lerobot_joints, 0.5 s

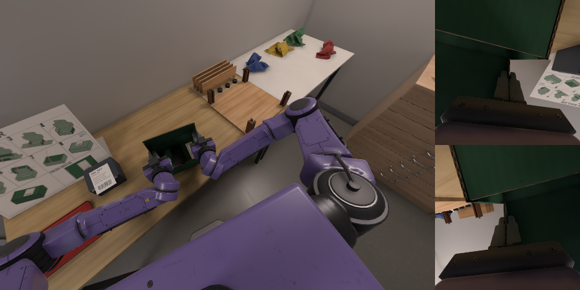R joints 75 42 63 120 -164 -100 147, 526 -132 118, 95 -4 -30, 6 100 4, 7. L joints 55 32 83 114 -165 -108 137, 519 67 116, 94 9 -32, -11 99 -4, 6. Torso joints 772. Base. Camera 111 -32 694, 48 -24 -84, -45 -89 0
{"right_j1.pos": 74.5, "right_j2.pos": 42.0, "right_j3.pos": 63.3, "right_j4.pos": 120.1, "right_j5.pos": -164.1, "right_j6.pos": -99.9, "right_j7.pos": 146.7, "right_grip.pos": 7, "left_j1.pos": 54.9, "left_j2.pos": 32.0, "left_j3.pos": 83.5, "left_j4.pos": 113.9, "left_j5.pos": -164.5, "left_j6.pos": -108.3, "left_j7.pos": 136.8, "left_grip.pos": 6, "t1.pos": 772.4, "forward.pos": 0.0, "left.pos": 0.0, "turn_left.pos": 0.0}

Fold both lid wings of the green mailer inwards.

{"right_j1.pos": 85.8, "right_j2.pos": 32.6, "right_j3.pos": 43.9, "right_j4.pos": 117.2, "right_j5.pos": -163.5, "right_j6.pos": -107.3, "right_j7.pos": 165.6, "right_grip.pos": 23, "left_j1.pos": 67.2, "left_j2.pos": 28.6, "left_j3.pos": 64.8, "left_j4.pos": 111.4, "left_j5.pos": -164.3, "left_j6.pos": -113.4, "left_j7.pos": 153.1, "left_grip.pos": 0, "t1.pos": 773.2, "forward.pos": -0.1, "left.pos": 0.0, "turn_left.pos": 0.0}
